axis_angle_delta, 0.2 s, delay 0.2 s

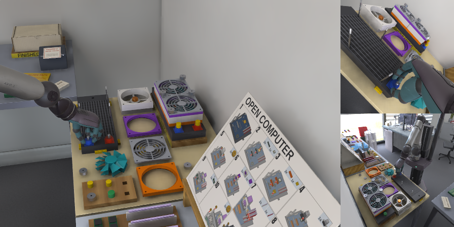R 460 83 48, -1 1 -100, 100 6 -1, 18, tips 14 30 124, 24 63 125, 6 63 125, -10 41 58, -22 41 52. Base. Camera 246 -1001 848, 36 76 -54, 91 -41 2

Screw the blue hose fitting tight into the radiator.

position: 0.1 0.1 0.0; rotation: -0.01 -0.01 -1.00 27.7; gripper: 0.3; thumb: 0.3 1.0 -0.3; index: -0.1 -0.5 -0.1; middle: 0.0 -0.4 -0.2; ring: 0.0 0.2 -0.2; little: 0.0 0.1 -0.2
base: 0.0 0.0 0.0
